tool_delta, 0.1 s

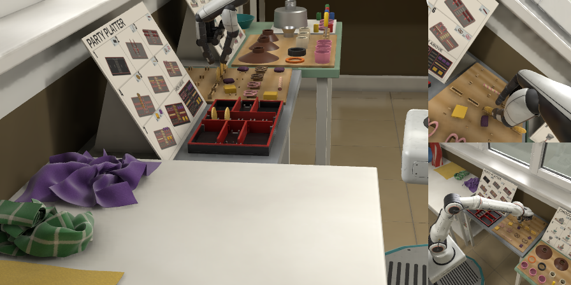R -8 453 1858, 0 100 -1, -99 0 14, 1, tips 21 50 177, 23 83 179, 9 62 105, -14 57 94, -30 56 84. Base. Camera 1266, -1 35 94, 100 4 0

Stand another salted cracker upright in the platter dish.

R498501501500499500501t500500500i499500500m500500500r500500499l500500500 B500500500
